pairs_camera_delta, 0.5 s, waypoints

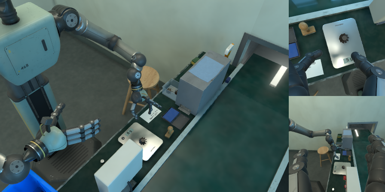R -213 66 783, 52 -52 67, 85 41 -34, 126, tips 0 -75 145, 23 74 147, 0 74 147, -23 74 147. L -7 101 1340, 20 91 36, -85 35 -39, 63, tips 0 41 145, 23 -102 129, 0 -40 147, -23 -102 129. Camera 1253, 3 -65 -76

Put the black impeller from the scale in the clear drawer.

R: position x=-1 y=+1 z=-1 rotation rx=+0.0 ry=+0.1 rz=-0.1 | L: position x=-6 y=+106 z=+15 rotation rx=+5.5 ry=-11.2 rz=-13.6 grip=+1 thumb thumb_x=+0 thumb_y=+0 thumb_z=+0 middle middle_x=+0 middle_y=+0 middle_z=+0
